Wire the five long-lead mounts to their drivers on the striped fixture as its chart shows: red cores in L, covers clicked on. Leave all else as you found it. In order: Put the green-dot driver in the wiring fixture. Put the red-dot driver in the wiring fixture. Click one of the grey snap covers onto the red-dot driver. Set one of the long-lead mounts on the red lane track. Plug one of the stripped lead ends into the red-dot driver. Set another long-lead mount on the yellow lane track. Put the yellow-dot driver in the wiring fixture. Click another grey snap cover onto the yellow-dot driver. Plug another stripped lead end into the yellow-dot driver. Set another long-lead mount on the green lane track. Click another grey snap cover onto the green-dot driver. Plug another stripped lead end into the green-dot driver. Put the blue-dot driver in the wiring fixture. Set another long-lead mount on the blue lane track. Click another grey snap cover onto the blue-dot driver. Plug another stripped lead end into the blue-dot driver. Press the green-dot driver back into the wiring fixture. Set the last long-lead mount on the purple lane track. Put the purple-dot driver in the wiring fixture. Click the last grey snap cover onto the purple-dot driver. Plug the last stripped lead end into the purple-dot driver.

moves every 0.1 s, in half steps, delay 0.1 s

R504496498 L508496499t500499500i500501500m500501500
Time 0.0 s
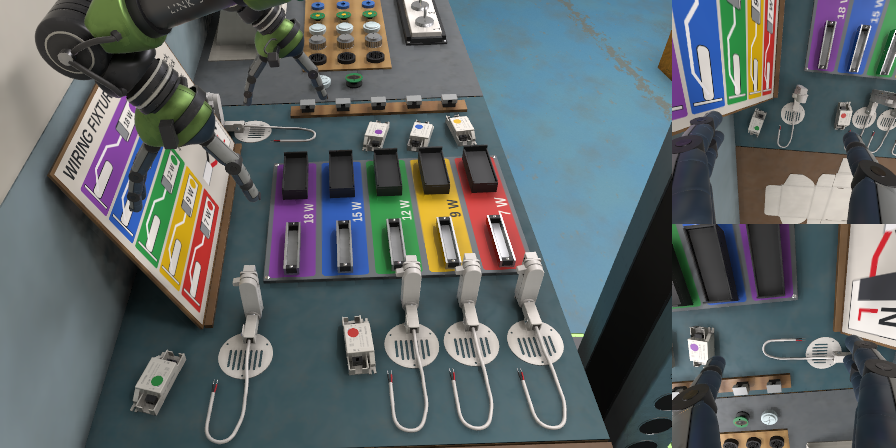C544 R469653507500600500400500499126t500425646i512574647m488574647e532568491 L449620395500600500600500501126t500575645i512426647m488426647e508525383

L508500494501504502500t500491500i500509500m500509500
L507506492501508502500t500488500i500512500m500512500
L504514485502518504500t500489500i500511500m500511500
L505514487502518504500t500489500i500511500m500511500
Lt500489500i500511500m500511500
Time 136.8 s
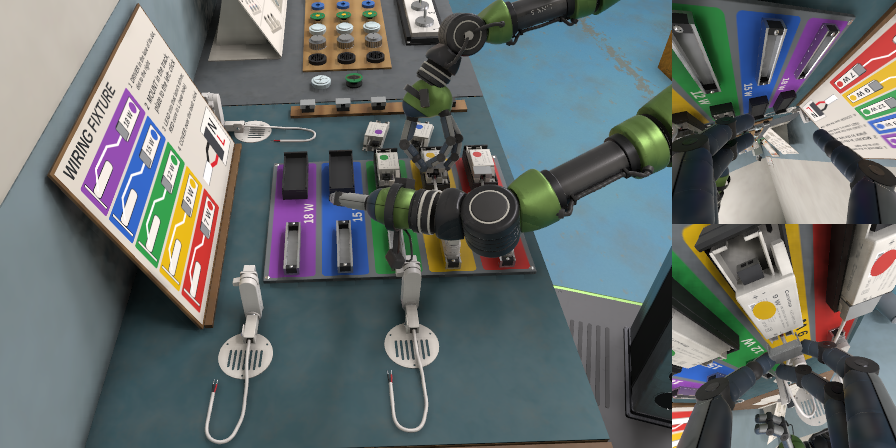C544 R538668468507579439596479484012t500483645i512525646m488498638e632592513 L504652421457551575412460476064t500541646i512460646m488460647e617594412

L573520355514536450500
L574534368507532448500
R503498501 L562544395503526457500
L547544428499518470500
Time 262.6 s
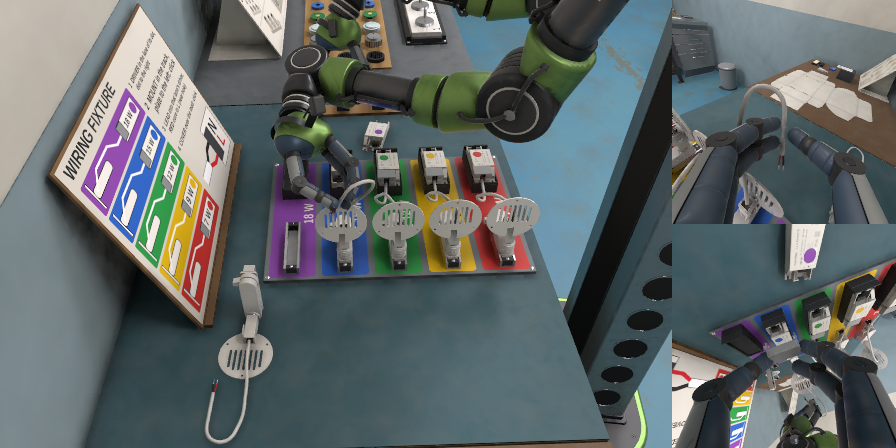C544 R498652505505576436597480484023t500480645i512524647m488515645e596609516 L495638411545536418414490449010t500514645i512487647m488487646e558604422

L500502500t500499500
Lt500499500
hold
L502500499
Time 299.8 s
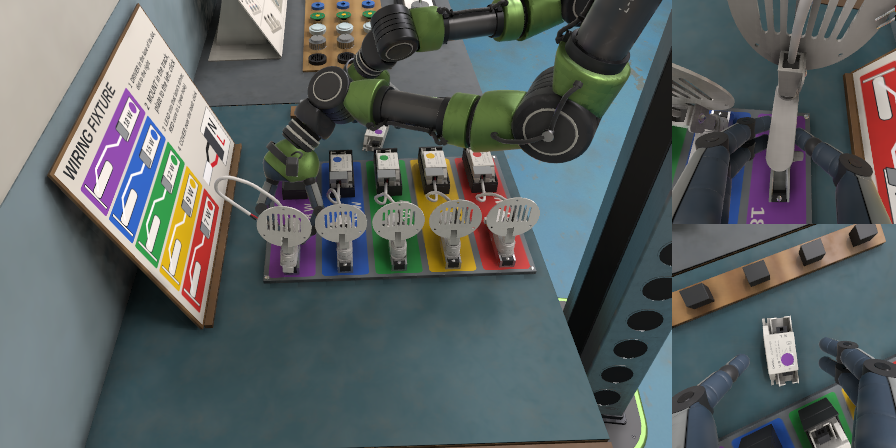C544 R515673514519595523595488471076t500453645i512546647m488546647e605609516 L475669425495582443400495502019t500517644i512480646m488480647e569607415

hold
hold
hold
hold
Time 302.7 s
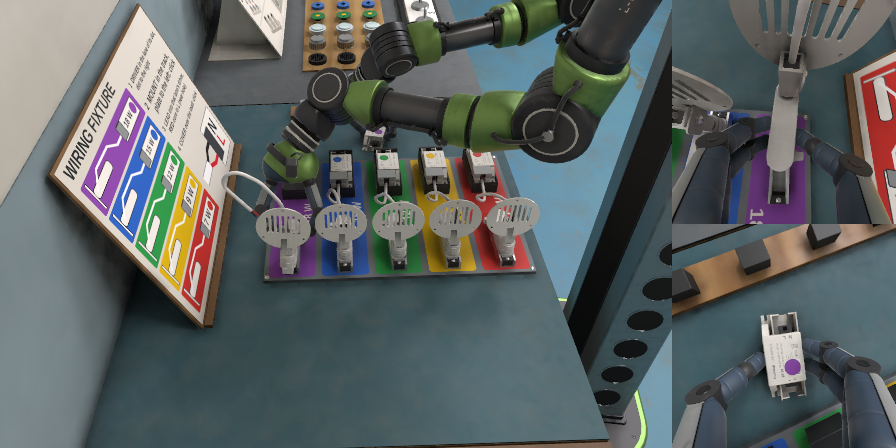C544 R515681514519595523595488471038t500472646i512527647m488527647e604609515 L474669425495582443400495502019t500517645i512481646m488480646e569607415

R499462498500504500500t500532486i500475491m500475491
R494446496498510501500t500530486
R482444489491528500500i500475491m500474491
R469450479485546500500
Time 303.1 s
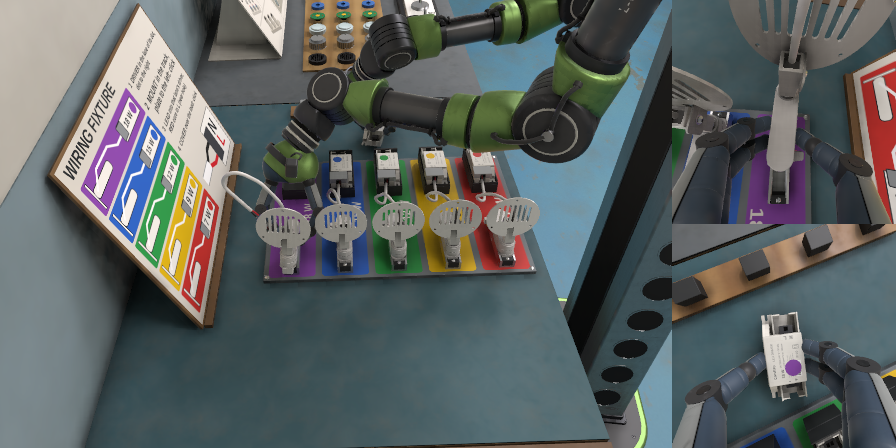C544 R514676514519596522594488469034t500475644i512526646m488526646e604609515 L474669425495582443400495502019t500517645i512481646m488480646e569607415

R456462471478564499500t500529487i500474491
R448470467476576500500
R444474464475584498500
R442474460475586498500
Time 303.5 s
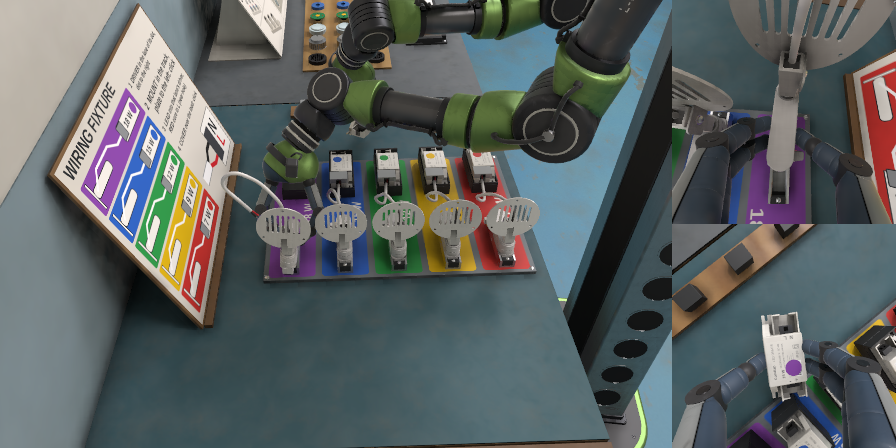C544 R508669510524597504580483442034t500475644i512526646m488526646e594609513 L474669425495582443400495502019t500517645i512481646m488480646e569607415

R441474461477588497500
R442474460477588497500
R441474461479588497500
R442476460478588495500
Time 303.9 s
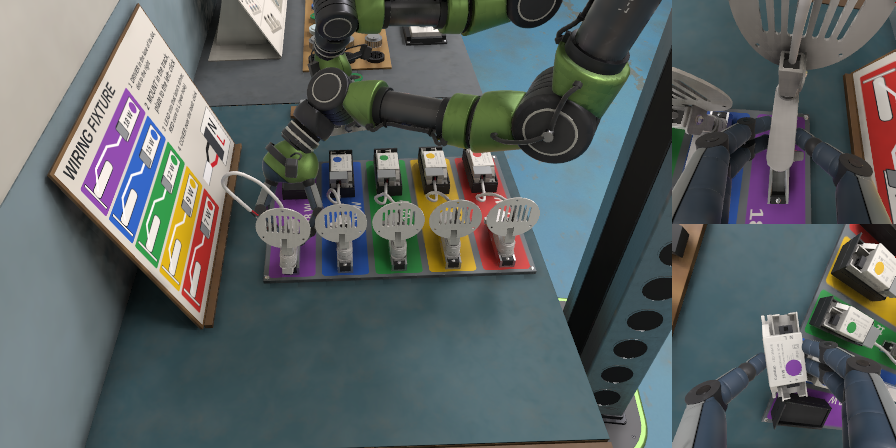C544 R498665502521596479542472414034t500475644i512526646m488526646e579607512 L474669425495582443400495502019t500517645i512481646m488480646e569607415

R442480458478588495500 Lt500474488
R442484458480588494500
R443488458481588493500
R443492456481588493500
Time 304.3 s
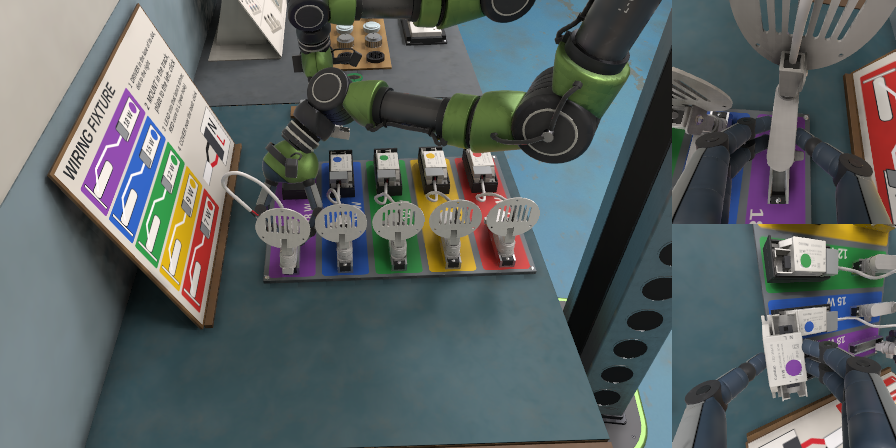C544 R487662495507591459494460409034t500475644i512526646m488526646e569603511 L474669425495582443400495502019t500517645i512481646m488480646e569607415

R444498455483588492500
R447502456484588490500
R452506458489588485500
R459506459491588480500
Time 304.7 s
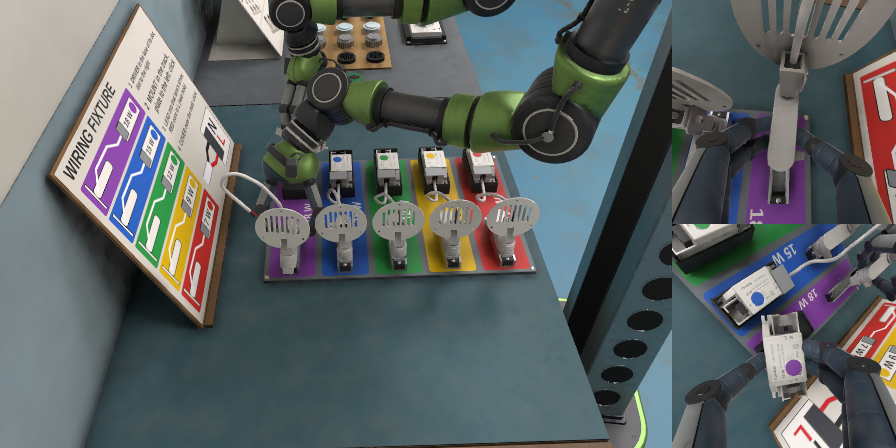C544 R477662487488587452449453428034t500475644i512526646m488526646e561600511 L474669425495582443400495502019t500517645i512481646m488481646e569607415

R469508461497586473500
R482510466500584467500
R498514472506578460500
R512518477509572456500
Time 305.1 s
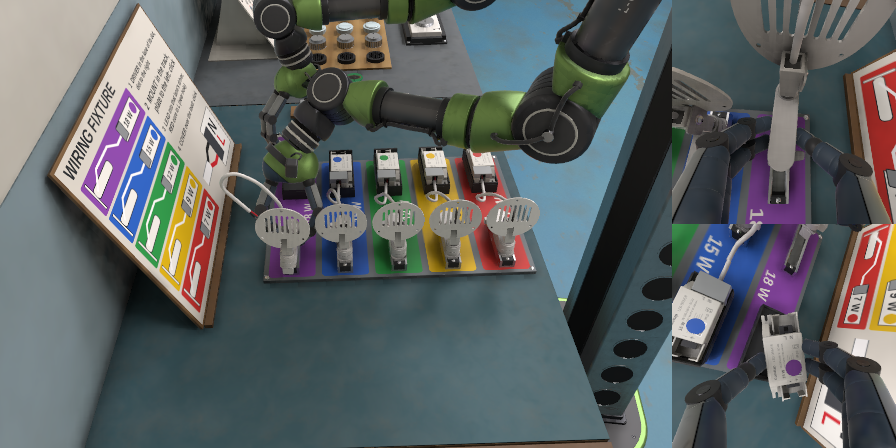C544 R471663481477588458415461464034t500475644i512526646m488526646e554596509 L474669425495582443400495502019t500517645i512481646m488481646e569607415

R519522483510558460500
R519524489509544467500
R515520495506526480500
R510514498
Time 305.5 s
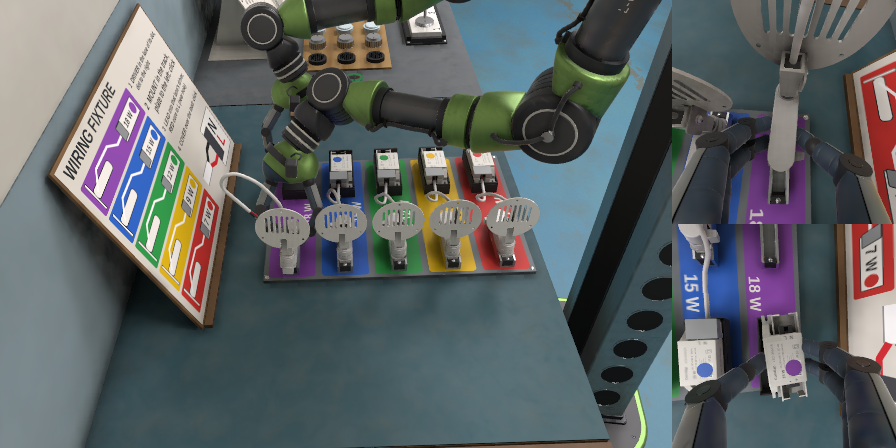C544 R473667478485594471401484497034t500475644i512526646m488526646e547592506 L474669425495582443400495502019t500517645i512481646m488481646e569607415

R506508499500504496500
R503502501
hold
hold
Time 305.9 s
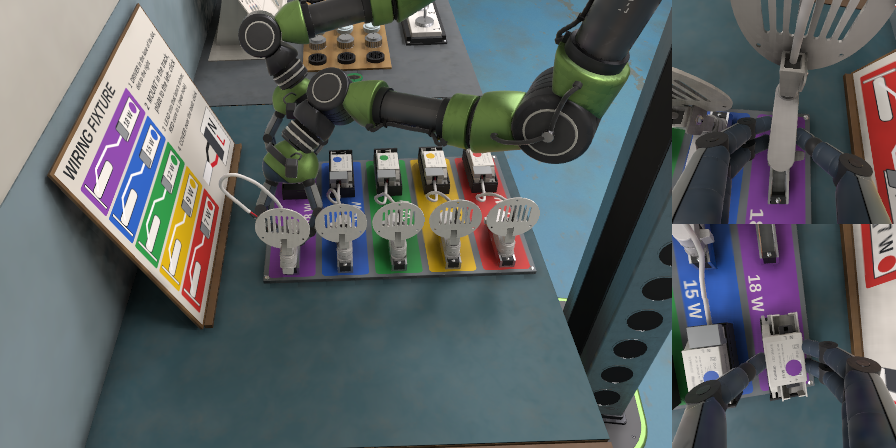C544 R474669477488595472401489502034t500475644i512526646m488526646e545590506 L474669425495582443400495502019t500517645i512481646m488481646e569607415

hold
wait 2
R503500501
R503502501
R503508503503500501500
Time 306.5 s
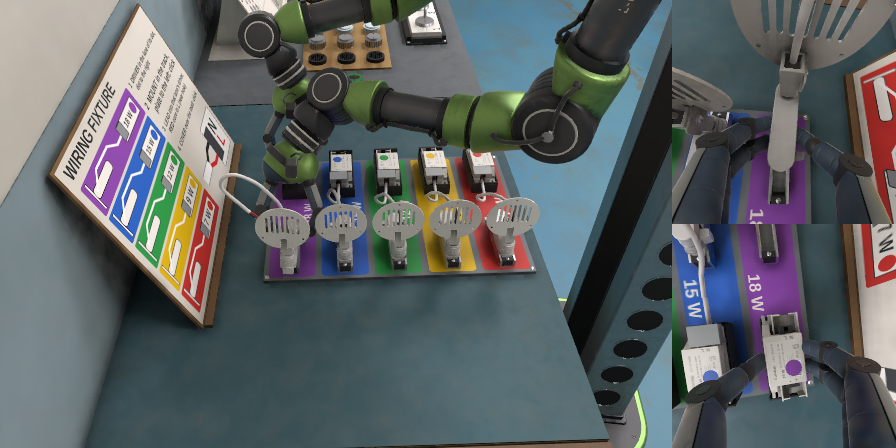C544 R474670477489595472401489502034t500475644i512526646m488526646e545590506 L474669425495582443400495502019t500517645i512481646m488481646e569607415

R503512503
R502514505
R502514505500502500500t500528488m500474490
R502510505
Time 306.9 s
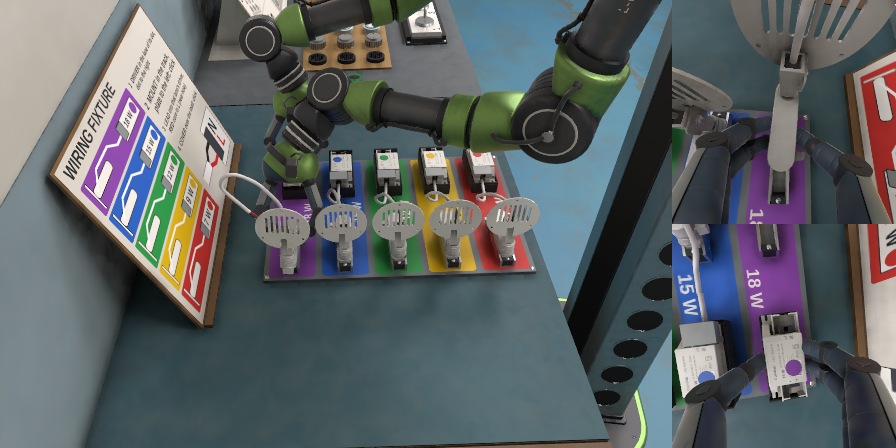C544 R474672478488596473401488502034t500475644i512526646m488526646e545590506 L474669425495582443400495502019t500517645i512481646m488481646e569607415

R504510505
R505508502
R504508500
R503504501
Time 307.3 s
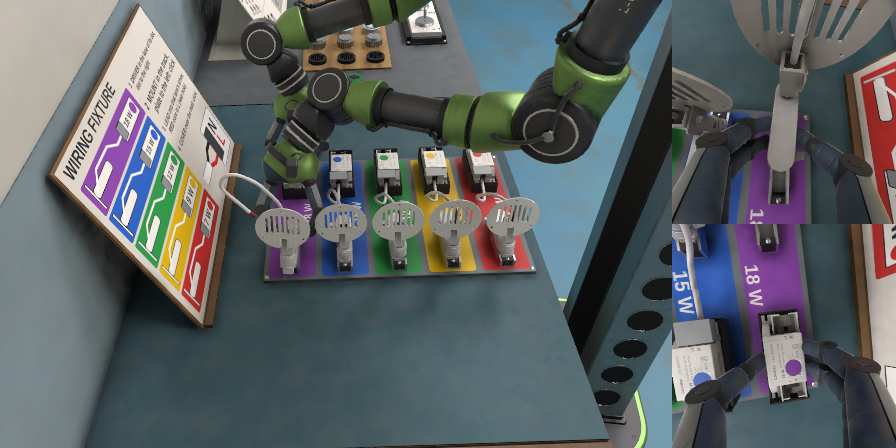C544 R474674478488596473401489503034t500475644i512526646m488526646e544589506 L474669425495582443400495502019t500517645i512481646m488481646e569607415

R503502501
Li500526487
hold
hold
